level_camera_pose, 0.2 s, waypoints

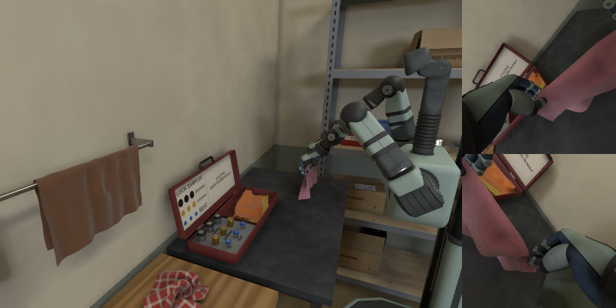R 411 459 1308, 0 100 1, -92 -1 38, 0, tips 13 28 104, 17 41 105, 4 40 105, -11 38 102. L 338 460 1146, 0 100 0, 92 1 -39, 0, tips 14 -41 101, 18 -53 105, 4 -50 105, -11 -47 102. Base. Camera 616, -1 30 95, 100 2 0
R603615577500600501408499538000t500500500i500500500m500500500r500500500 L584615537500600500592501461000t500500500i500500500m500500500r500500500 B500500500

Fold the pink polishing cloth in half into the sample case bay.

R603615577500600500408499538000t502522491i499487493m501493496r500501500 L585615537499600500592501461001t501490496i499511496m500505497r500499500 B499550512
